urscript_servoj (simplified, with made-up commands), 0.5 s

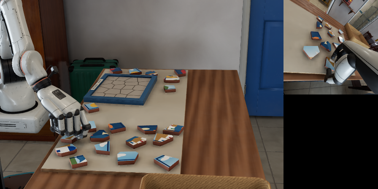R joints 58 2 126 40 33 -83, 417 -368 23, 0 0 -100, 93 -37 0, 30, tips 23 31 157, 23 102 158, 9 62 106, -14 57 94, -30 55 85. Torso joints 385. Base. Camera 847 -1635 697, -13 92 -37, 99 12 -3
servoj([1.0082, 0.0332, 2.2000, 0.6908, 0.5838, -1.4454])
rq_move(199)
set_thumb([0.023, 0.031, 0.157])
set_index([0.023, 0.102, 0.158])
set_middle([0.009, 0.062, 0.106])
set_ring([-0.014, 0.057, 0.094])
set_little([-0.030, 0.055, 0.085])
set_torso([0.385])
set_base([0.000, 0.000, 0.0000])

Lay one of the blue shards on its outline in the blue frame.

servoj([1.0087, 0.0329, 2.2027, 0.6959, 0.5817, -1.4499])
rq_move(222)
set_thumb([0.025, 0.041, 0.155])
set_index([0.024, 0.097, 0.156])
set_little([-0.029, 0.055, 0.085])
